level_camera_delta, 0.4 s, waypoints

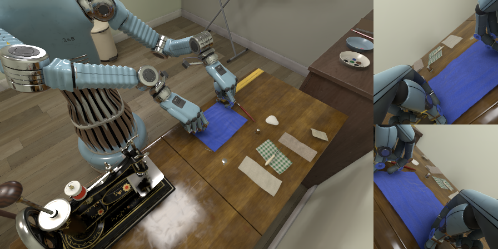R 23 573 425, 0 100 0, 91 0 -41, 6, tips 17 68 126, 17 110 127, 6 70 81, -9 63 72, -20 61 62. L 147 572 549, -1 100 0, -67 0 74, 6, tips 17 -67 127, 16 -111 128, 7 -69 81, -9 -63 72, -20 -60 63. Camera 592, 0 80 60, 100 0 0

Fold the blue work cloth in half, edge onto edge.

R500503500500500500497t499501502i500495500m501499500r500500500l500500499 L500504500500501499496t499497501i500505500m500501500r500500500l501500500
